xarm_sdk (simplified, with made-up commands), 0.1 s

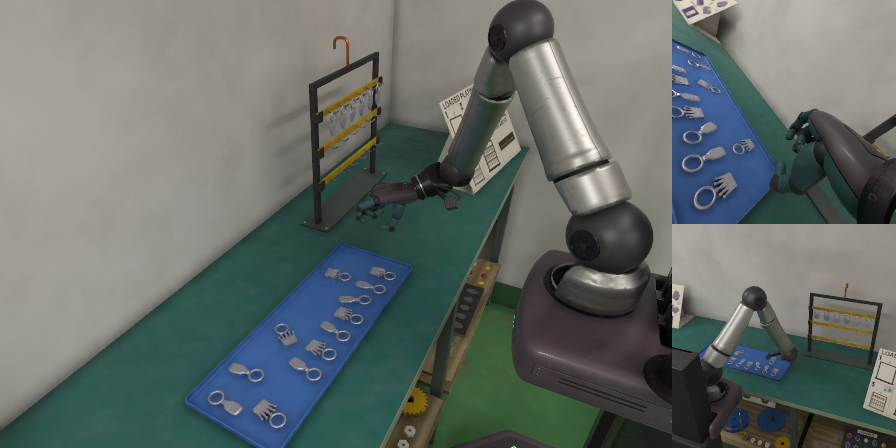R 514 -136 897, 41 21 -89, 73 51 45, 22, tips 16 21 107, 16 72 108, 7 44 74, -10 40 66, -21 39 59. Base. Camera 148 719 1496, 40 -74 -54, -89 -46 -1
arm.set_servo_cartesian([513.8, -135.9, 897.4, 152.9, 3.4, 123.6])
arm.set_gripper_position(193)
arm.move_thumb(16.3, 21.2, 106.8)
arm.move_index(16.5, 72.4, 108.1)
arm.move_middle(6.5, 43.6, 73.8)
arm.move_ring(-9.5, 40.4, 66.0)
arm.move_little(-21.4, 39.2, 59.2)
base.move(0.0, 0.0, 0.0)

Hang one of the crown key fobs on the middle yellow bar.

arm.set_servo_cartesian([502.1, -126.5, 871.1, 160.9, 11.5, 143.2])
arm.set_gripper_position(189)
arm.move_thumb(16.2, 21.2, 106.8)
arm.move_index(16.4, 72.5, 108.2)
arm.move_middle(6.5, 43.5, 73.9)
arm.move_ring(-9.5, 40.6, 66.1)
arm.move_little(-21.2, 39.2, 59.2)
base.move(-0.2, 0.2, 0.0)
